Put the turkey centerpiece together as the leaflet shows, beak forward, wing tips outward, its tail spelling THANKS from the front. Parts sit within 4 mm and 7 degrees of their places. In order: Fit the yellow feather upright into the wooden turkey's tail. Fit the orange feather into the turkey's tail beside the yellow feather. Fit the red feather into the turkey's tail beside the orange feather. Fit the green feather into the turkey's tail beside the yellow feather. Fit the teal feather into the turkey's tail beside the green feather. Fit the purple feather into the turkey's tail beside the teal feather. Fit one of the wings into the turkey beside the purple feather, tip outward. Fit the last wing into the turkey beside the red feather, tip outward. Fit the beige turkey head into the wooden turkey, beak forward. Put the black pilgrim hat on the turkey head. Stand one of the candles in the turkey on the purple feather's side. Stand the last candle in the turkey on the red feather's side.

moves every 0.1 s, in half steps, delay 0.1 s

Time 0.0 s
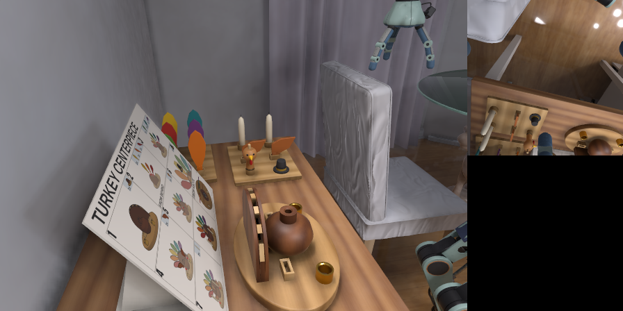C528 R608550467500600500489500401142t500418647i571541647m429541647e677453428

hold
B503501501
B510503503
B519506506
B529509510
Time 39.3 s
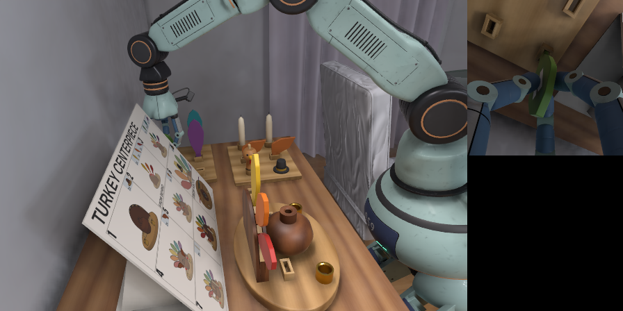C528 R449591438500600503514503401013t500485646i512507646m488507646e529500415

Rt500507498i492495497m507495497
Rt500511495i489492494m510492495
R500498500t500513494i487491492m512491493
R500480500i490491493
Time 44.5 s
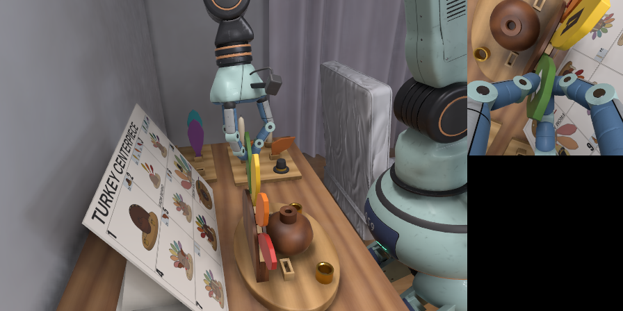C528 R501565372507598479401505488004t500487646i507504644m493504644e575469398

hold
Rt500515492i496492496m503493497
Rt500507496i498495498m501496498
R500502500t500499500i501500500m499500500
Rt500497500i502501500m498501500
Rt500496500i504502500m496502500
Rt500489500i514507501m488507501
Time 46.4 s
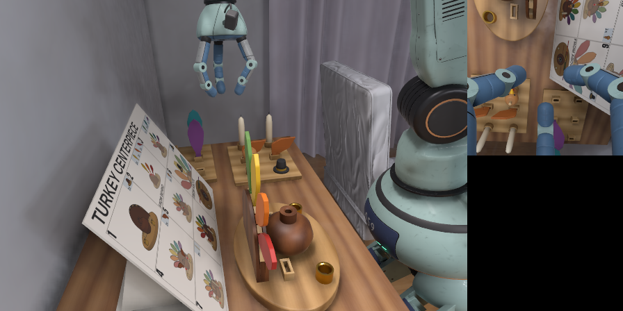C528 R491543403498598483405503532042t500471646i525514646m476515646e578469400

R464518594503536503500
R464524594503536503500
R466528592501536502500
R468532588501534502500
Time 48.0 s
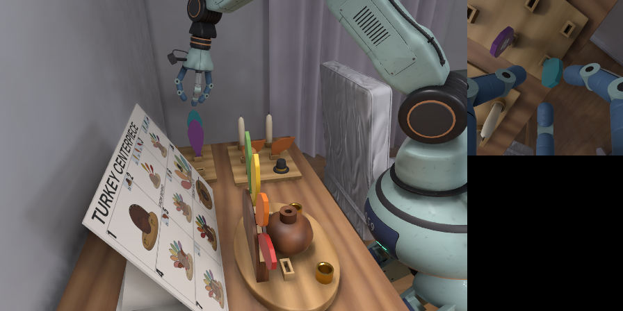C528 R464574481477597493480502598042t500471646i525514646m476515646e544491432

R498506510
hold
hold
hold
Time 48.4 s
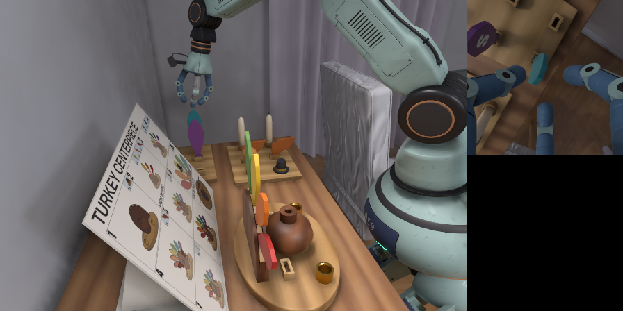C528 R463576485475597494485503599042t500471646i525514646m476515646e543493435

R499526498t500505500i495497500m504497500
R496550498t500511500i490494500m509494500
R497556500t500511500i490494500m509494500
R498548501t500512500i490494500m510494500
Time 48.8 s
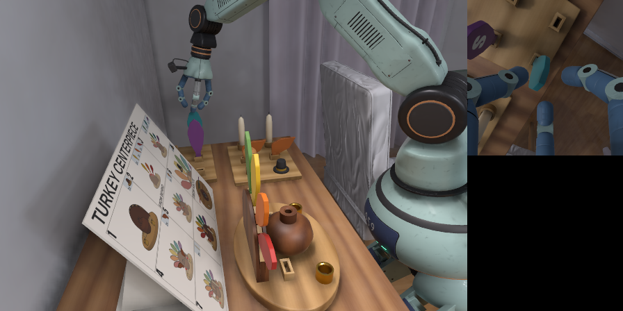C528 R463581485475597494484502599034t500475646i521512647m479513646e542494435

R500534500t500502500i498499499m501499500
R502520499t500505498i493496497m507496497
R500508500t500504500i496498500m504498500
R500502500t500504501i497498501m503498501
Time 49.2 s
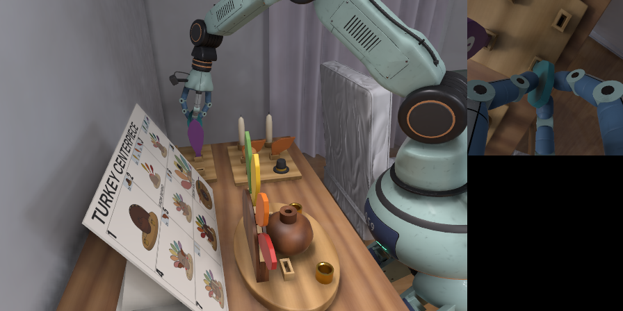C528 R463589485475597494484502599016t500484646i513508646m486508646e540497437

Rt500497501i503501501m502499501
R500498500t500502498i497498498m502498498
R500480500t500508495i491494494m508495494
R503456500500502500500t500514494i484490491m514491491
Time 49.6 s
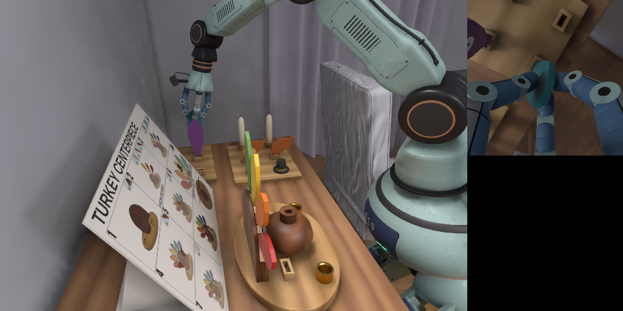C528 R463589485475597494484502599012t500485647i512507646m490506646e540497437

R510436499496510498500t500513494
R519424494492518497500t500513494i491492494m510492494
R525422486488526492500i490492493
R529424475485530492500m510493493
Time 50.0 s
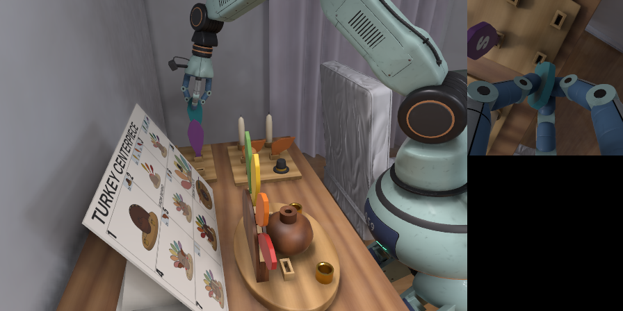C528 R465577484476597493492505600003t500487646i506505644m494505644e544492434

R531430463485532492500
R533436453487532490500
R531444444487532488500
R532452436485532489500
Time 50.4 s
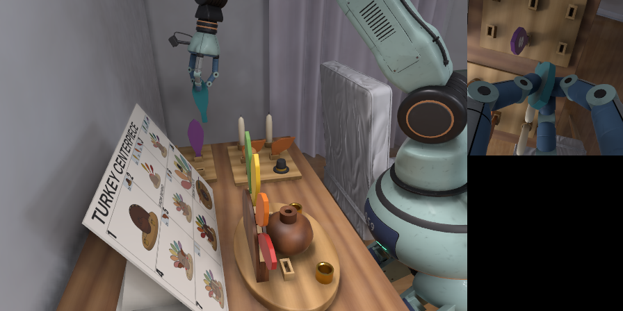C528 R472561477479597488516515597003t500488646i506505644m494506644e550485429

R529462430485532489500
R530468427487532488500
R529474423488534486500
R529480420488532486500
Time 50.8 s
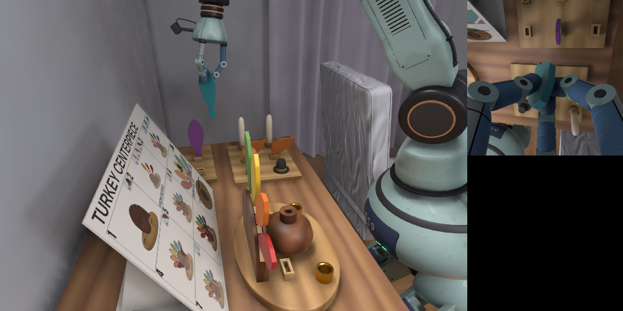C528 R479552462484597483541522588003t500488646i506505644m494506644e557479420

R527488421487532488500
R526492420487532488500
R526496417488532486500
R525500418490532485500
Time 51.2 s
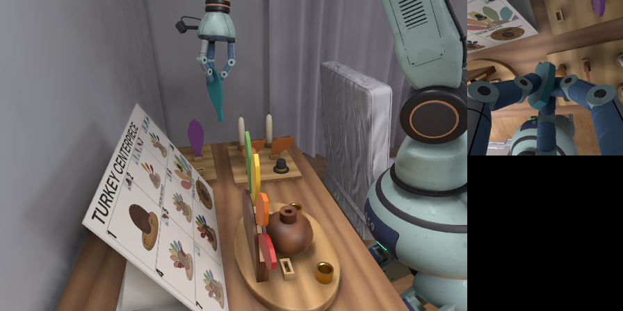C528 R485549444488597478564524573003t500488646i506505644m494506644e565474411

R525506418490532485500
R523510420490532485500
R523512420490532485500
R523516420490532485500
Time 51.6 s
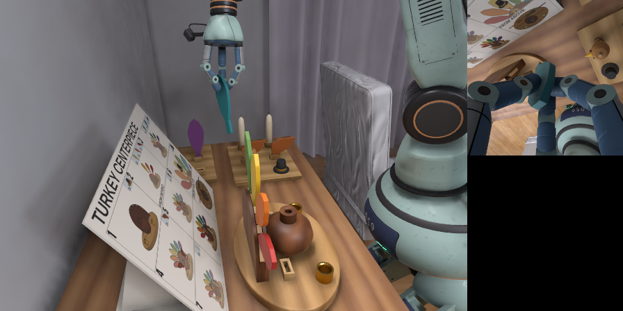C528 R491550426493596474582520553003t500488646i506505644m494506644e571471405

R522520421491532484500
R522522421490532482500
R520526425491530484500
R520530428493530482500
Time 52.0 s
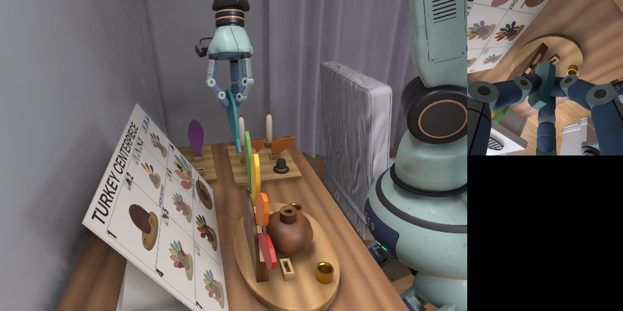C528 R496554408498595469594512530003t500488646i506505644m494506644e576469401

R519530439494524487500
R513528454495518491500
R508518475498510494500
hold
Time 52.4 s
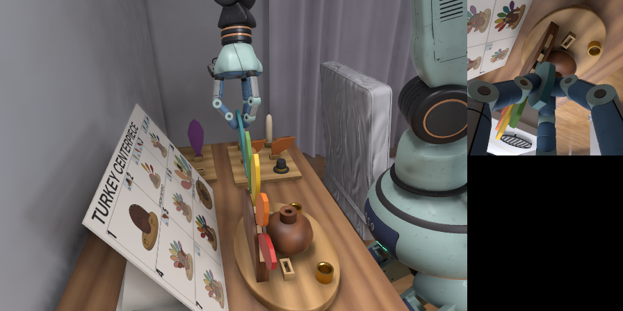C528 R500561394501594465599504512003t500488646i506505644m494506644e578469400

hold
hold
R500502500497500503500
R503506497498502507500
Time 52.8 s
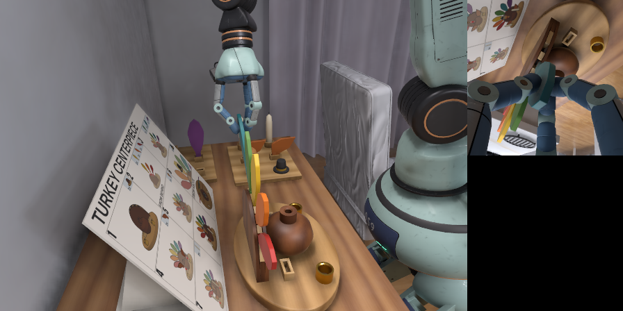C528 R500561393502594465599502511003t500488646i506505644m494506644e578469400

R506508498499502508500
R505508496
R500508494498500501500
R499510493
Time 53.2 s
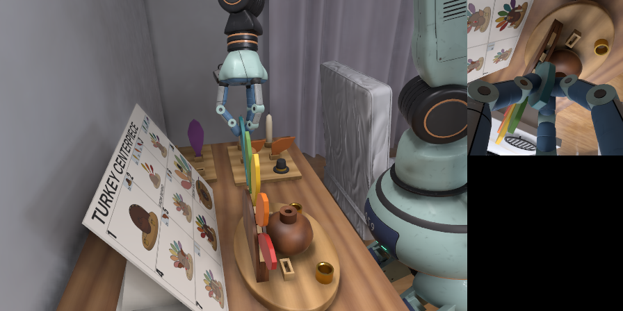C528 R501563393497593464599507510003t500488646i506505644m494506644e580468400

R501510492
R502510493
R500510494
R500508494
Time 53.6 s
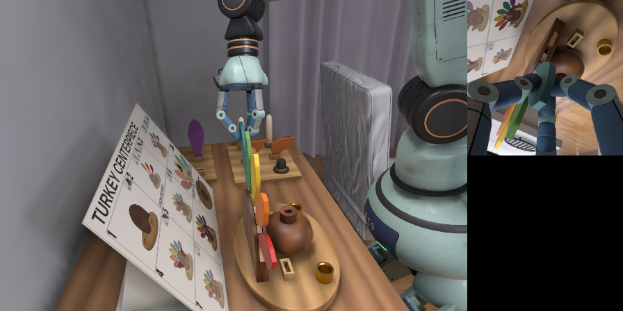C528 R501565391497593463599507510003t500488646i506505644m494506644e579468400

R502508493
R502510493
R500510494
R499508493
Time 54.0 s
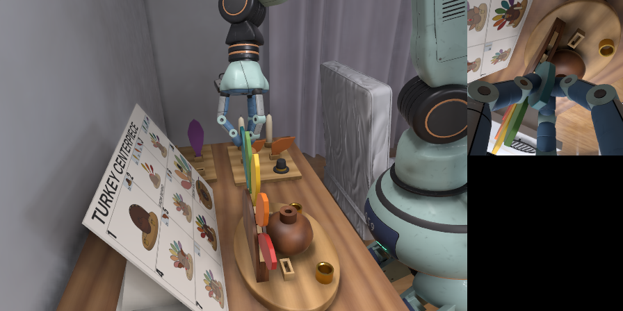C528 R501567390497593463599507510003t500488646i506505644m494506644e579469400

R499508493
R500508494
R502506496
hold
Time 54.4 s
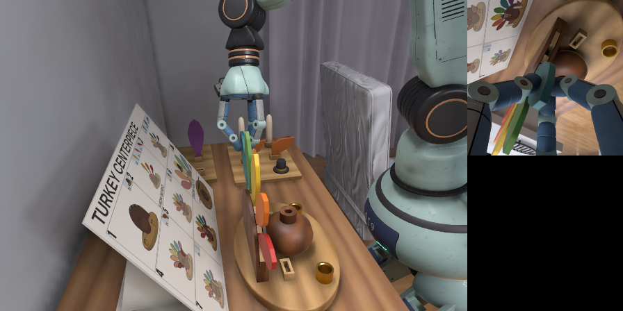C528 R501569388497593463599507510003t500488646i506505644m494506644e578469400

R500500500
hold
Rt500509496i492494495m507494495
Rt500503499i497498499m503498499
R500498500t500499500i501501500m499501500
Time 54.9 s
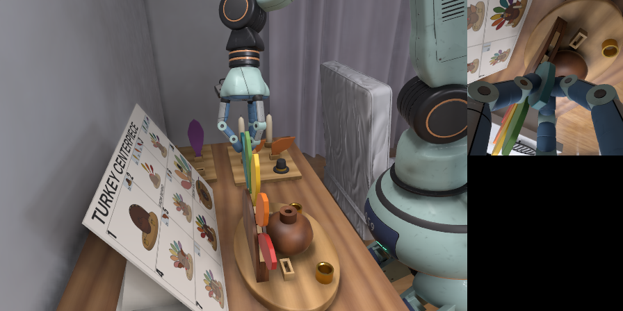C528 R501569388497593463599507510003t500487646i506506644m494506644e578469400

Rt500497500i503502500m497502500
R500500500t500495500i504502500m496502500
Rt500484499i515507501m486507501
R500496503t500486500i515507502m485507502
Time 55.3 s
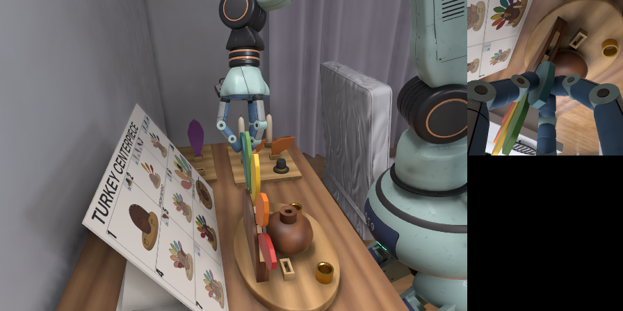C528 R501569388497593463599507510010t500484647i508507644m492507644e578469400

R498476510501498502500t500491500i513506502m487506502
R494454521501496504500i507503501
R490448532503486510500i504501500m496501501
R489456539506476519500
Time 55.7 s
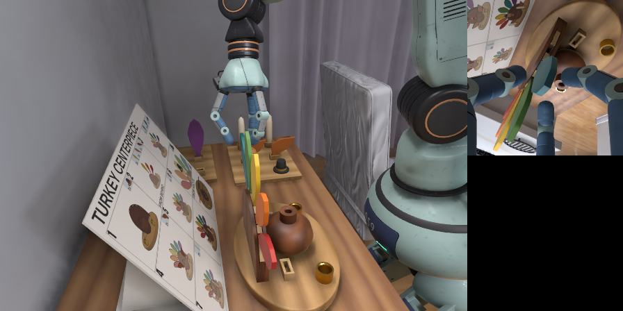C528 R501564390496593464599509511039t500471646i523514646m477514646e580468400

R484470546508472522500i501500500
R481478551510472523500
R479488555511472522500
R479496555510472521500
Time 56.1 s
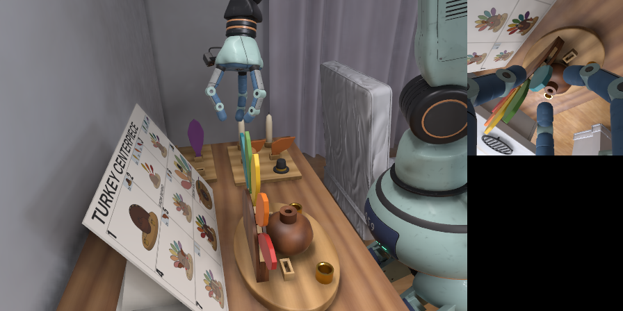C528 R497557400488594467592522531041t500471647i525514646m475514647e583468399

R479504555510472521500
R479508555513472521500
R479510555513472521500
R480514554513472521500
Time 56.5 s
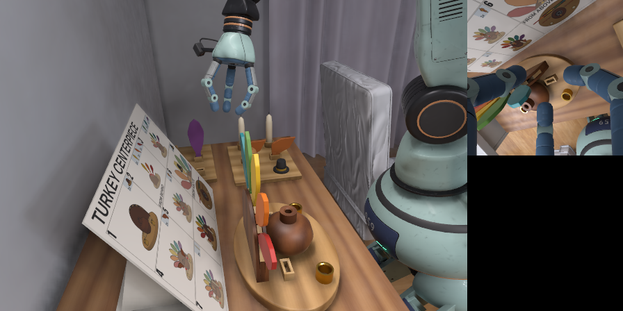C528 R492557413480594471579533552042t500471647i525514646m475514647e580468400

R479516555515472521500
R479518552517472520500
R478518551516472518500
R479520552516472518500
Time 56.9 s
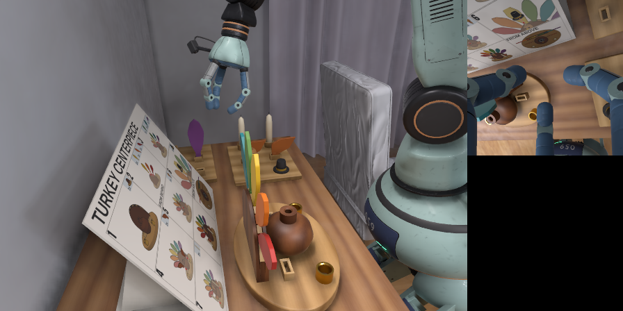C528 R487560424472593475560537571042t500471647i525514646m475514647e576469403

R479520552517474520500
R479520552517474520500
R478522551518472518500
R478524551518472518500
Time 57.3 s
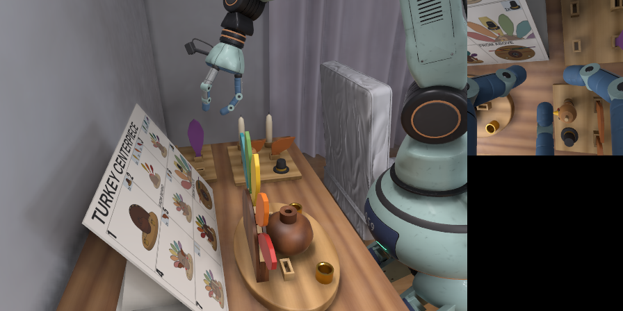C528 R482564436463591479538535585042t500471647i525514646m475514647e571471406

R478522551518474518500
R478522551520474517500
R476524549520474517500
R475524551521474516500
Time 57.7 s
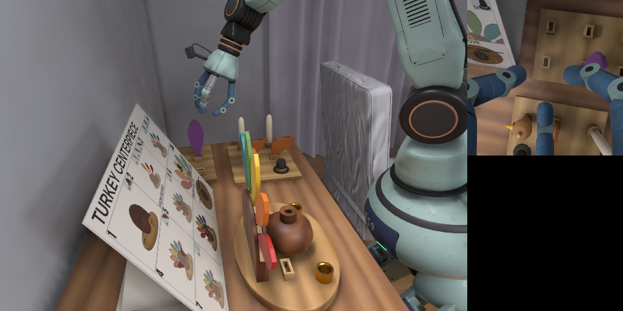C528 R477569447455588483515526595042t500471647i525514646m475514647e566473412

R475522551521474516500
R474520549521474516500
R471518546521478516500
R469512540520480514500
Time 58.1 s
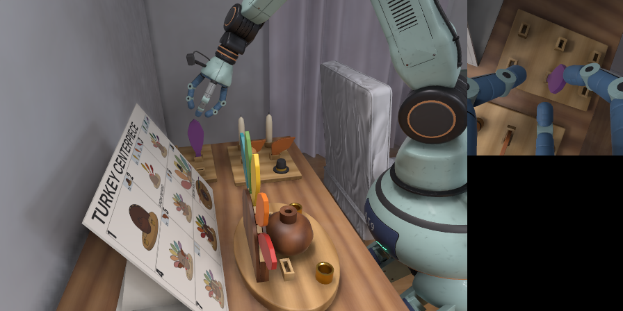C528 R471574458448584486493512599042t500471647i525514646m475514647e560477418

R478506524512488508500
R492502509
hold
hold
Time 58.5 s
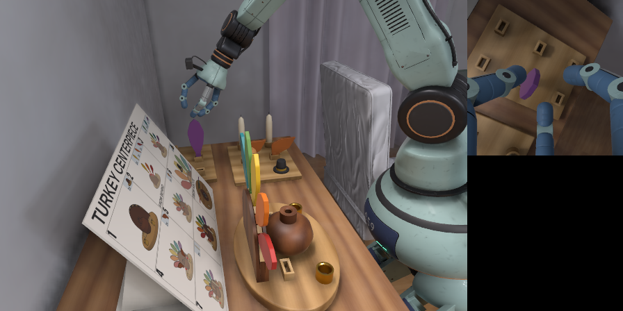C528 R466576464444582489483502599042t500471647i525514646m475514647e556479421

hold
R500526497t500506500i495497500m505497500
R499552496t500512500i490494500m511494500
R499558498t500512500i490494500
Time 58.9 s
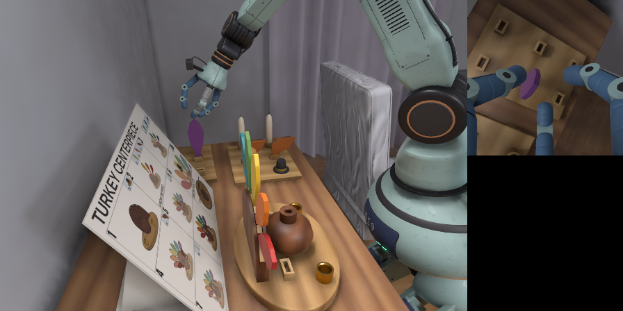C528 R466578464443582489483502599040t500472647i524514646m476514647e556480422

R500548500t500512500i490494500m511494500
R500534500t500502499i497498499m503498499
R500518500t500506497i492495496m509495496
R500510500t500502499i498499499m502498499
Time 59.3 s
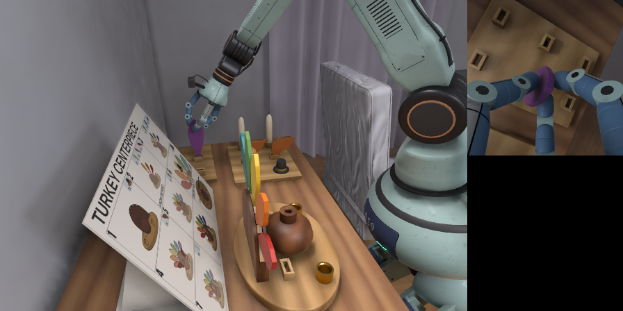C528 R466588464443582489484502599014t500486647i513508647m487507647e552483425

Rt500507498i493496497m508496497
Rt500511496i490493495m511493494
R500496500t500513494i487491492m513491492
R500478500m509491493
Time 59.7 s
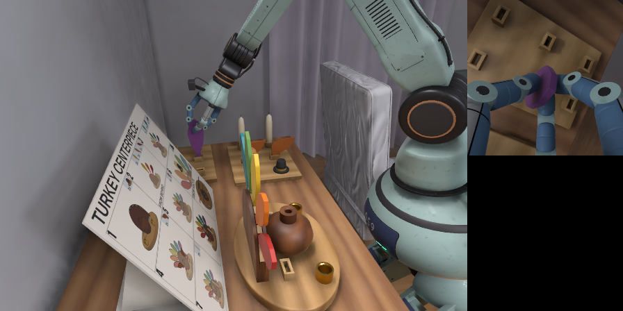C528 R466590464443582489483502599006t500487646i508506644m493506645e551483425

R502460499497500500500t500513494i491492494
R505448496490506495500
R508446491487514490500t500513493i492491494m507491494
R514454483483520486500
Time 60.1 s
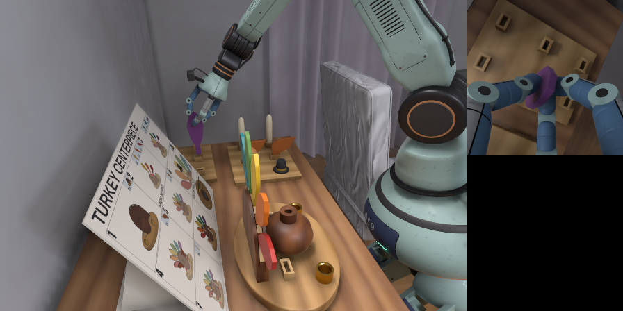C528 R466582463444582487485505599004t500488646i507506644m494506644e554481423

R516464476479524484500
R519474470477524483500
R521480466479524481500i493490494m506490494
R521482463480524483500
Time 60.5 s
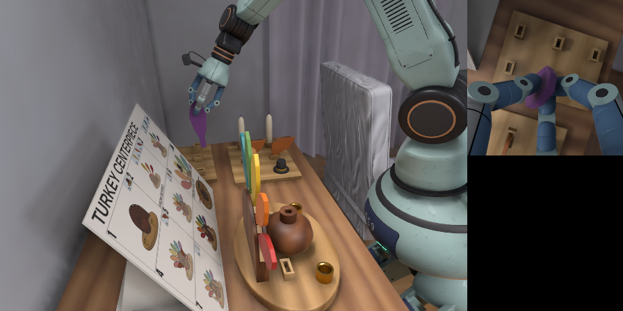C528 R470574458452586484504520598003t500488646i507506644m494506644e558478419

R520486462480526483500
R521492461480526483500t500512494i490493493m510492493
R521494461482524482500
R521496461483524480500
